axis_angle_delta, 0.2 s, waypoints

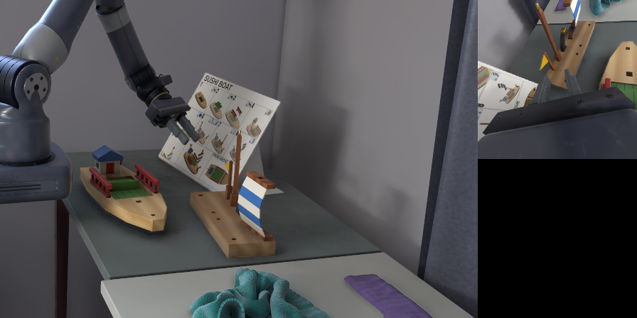R 496 36 176, 37 -73 -57, -90 -44 -2, 31. Base. Camera -253 -1737 689, 43 86 -28, 90 -43 8

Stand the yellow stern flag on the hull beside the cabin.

position: 2.3 -1.7 -0.3; rotation: 0.13 -0.07 -0.99 9.6
base: 0.0 0.0 0.0
